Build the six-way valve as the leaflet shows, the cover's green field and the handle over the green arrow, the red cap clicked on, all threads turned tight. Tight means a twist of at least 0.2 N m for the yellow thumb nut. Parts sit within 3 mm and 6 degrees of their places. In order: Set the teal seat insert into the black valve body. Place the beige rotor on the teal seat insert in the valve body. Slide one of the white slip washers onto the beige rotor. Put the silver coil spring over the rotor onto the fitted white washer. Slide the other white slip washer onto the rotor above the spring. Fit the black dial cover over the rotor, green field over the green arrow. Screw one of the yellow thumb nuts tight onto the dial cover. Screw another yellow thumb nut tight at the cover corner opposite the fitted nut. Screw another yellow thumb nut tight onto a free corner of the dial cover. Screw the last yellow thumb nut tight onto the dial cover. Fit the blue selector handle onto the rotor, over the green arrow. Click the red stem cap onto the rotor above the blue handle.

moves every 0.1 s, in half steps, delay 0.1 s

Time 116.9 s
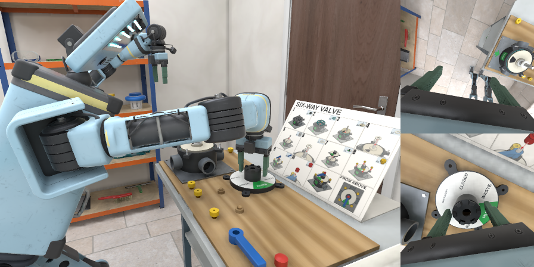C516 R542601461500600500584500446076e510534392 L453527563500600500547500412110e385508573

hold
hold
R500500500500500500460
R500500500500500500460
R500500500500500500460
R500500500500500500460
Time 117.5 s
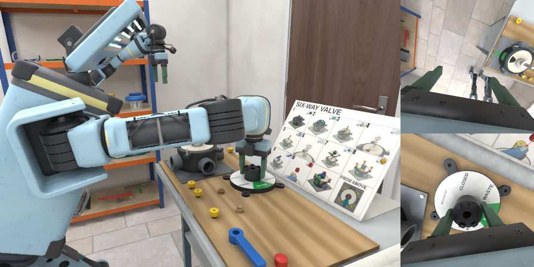C516 R542602461500600500584500446057e510535392 L453527563500600500547500412110e385508573

R500500500500500500490
R500500500500500500490
R500488500500500500490
R500464500500498500500
R498452502500488500500
R496458502500474500500
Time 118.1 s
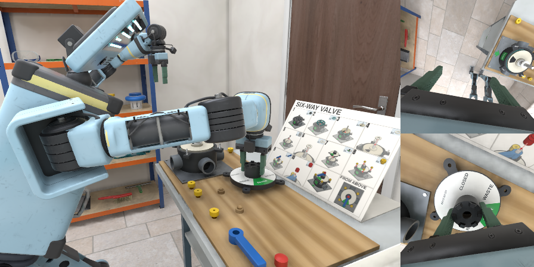C516 R542596462500600500586500450057e510532392 L453527563500600500547500412110e385508573

R496468502500466500500
R495466505500464500500
R491464507500462500500e498482502
R489462509500462500500e495478505
R487460510500464500500e497482506
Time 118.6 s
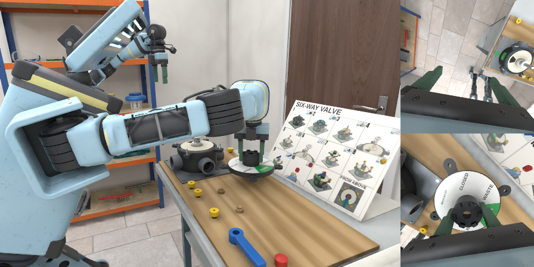C516 R540587463500600500598500479057e509529392 L453527563500600500547500412110e385508573

R485458512500464500500e494482503
R485460512500462500500e495480509
R485466510500464500500
R489466509502464498500
R491474507500464500500
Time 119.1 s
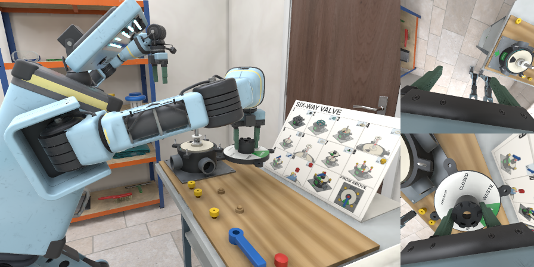C516 R536577466500600500599500514057e508524394 L453527563500600500547500412110e385508573

R491476507500464500500
R491478507500462500500
R487478510500462500500
R483478512500464498500e495484509
R480474517500464498500
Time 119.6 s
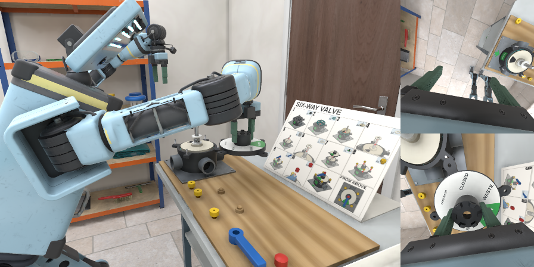C516 R534571468500600500588500548057e507523395 L453527563500600500547500412110e385508573

R476470519500464500500
R476472519500464500500
R476474519500462500500
R476476519500462500500
R478476517500464500500
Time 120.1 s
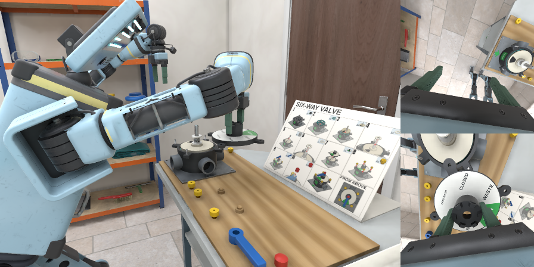C516 R527563474500600500562500578057e506519400 L453527563500600500547500412110e385508573

R480476517500464500500
R478478517502464500500e494486513
R478480517500464500500e492484513
R478480517500462500500
R476482519500462500500
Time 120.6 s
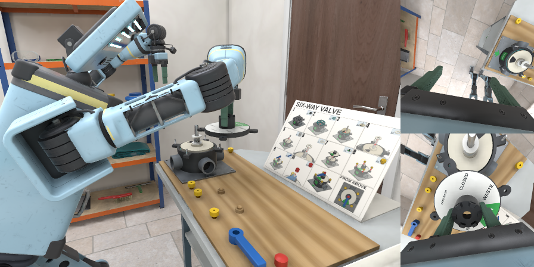C516 R521557479500600500531500595057e504516404 L453527563500600500547500412110e385508573

R476486519500464500500
R476488519500464500500
R476490519500464500500
R474494519500464500500
R472494521502462500500e494496517
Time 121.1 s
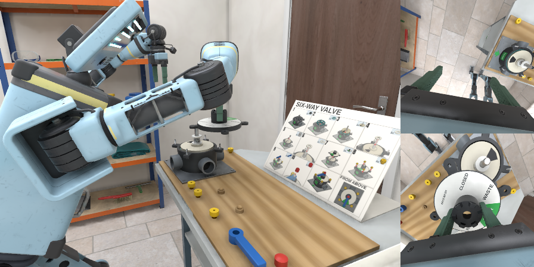C516 R514555484500600500496500600057e503516409 L453527563500600500547500412110e385508573

R472496521502462500500e494496517
R472498521500464498500e492496519
R472500521500464498500e492498521
R472498521500464500500e492500521
R472498521500464500500e492500521
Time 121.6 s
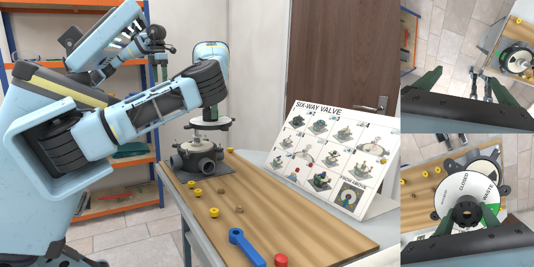C516 R506554490500600500461500592057e501516415 L453527563500600500547500412110e385508573

R472498521500464500500
R471498524500462500500
R467500526500462500500
R467500526500464500500
R471502524500464500500
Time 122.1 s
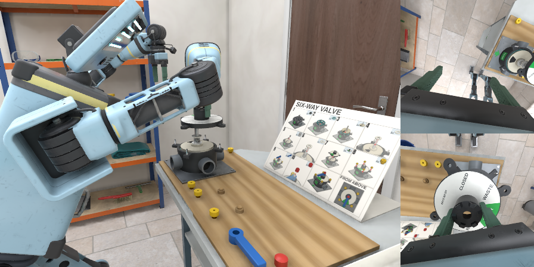C516 R499554496500600500434500575057e499516420 L453527563500600500547500412110e385508573

R478502517502472500500
hold
R500498500500498500500
hold
hold
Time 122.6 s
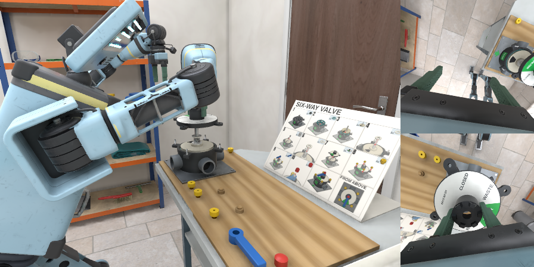C516 R495555499500600500422500563057e498517424 L453527563500600500547500412110e385508573

R494502503500484500500e498496500
R493506505500470500500
R495504505500478500500
hold
hold
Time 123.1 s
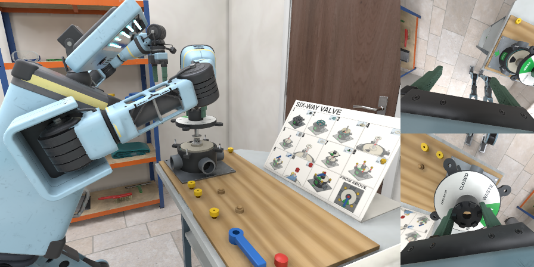C516 R494556500500600500414500551057e497518424 L453527563500600500547500412110e385508573

hold
R500520500
R500544500
R502556500
R502552500
R500542500e506516499
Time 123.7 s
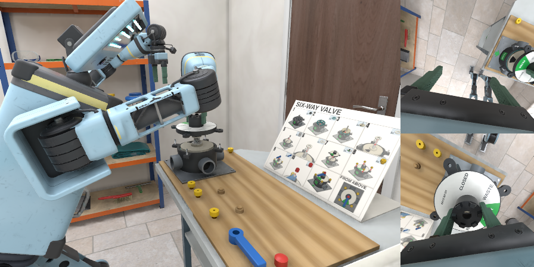C516 R494565500500600500414500551057e500524424 L453527563500600500547500412110e385508573

R498532500e504512500
R498530500e504510498
R500530500e504514500
R502530498e506518497
R502526498e504514498
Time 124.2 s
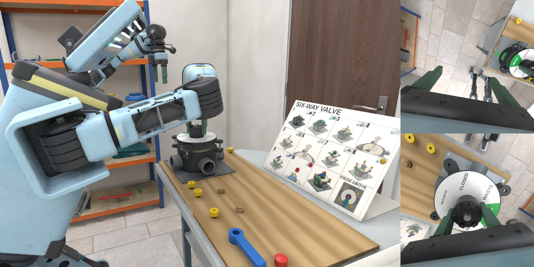C516 R494574500500600500414500551057e501526423 L453527563500600500547500412110e385508573

R502530496
R502526496
R502512496
hold
hold
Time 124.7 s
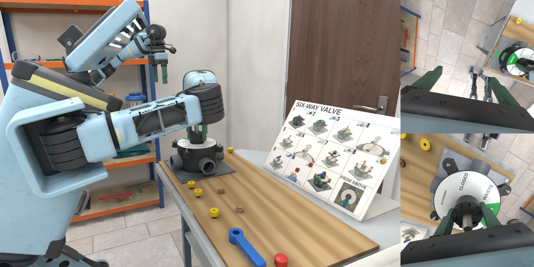C516 R494579500500600501414500552057e501530423 L453527563500600500547500412110e385508573

R502504496498498500512
hold
hold
hold
R498494500
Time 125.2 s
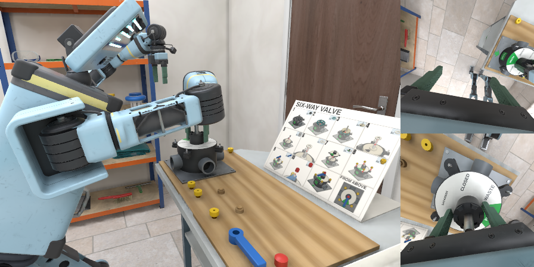C516 R494580500501600500414501551069e501530423 L453527563500600500547500412110e385508573

R498474500
R500448498
R499424492
R497414478e494452487
R493438444e510462452
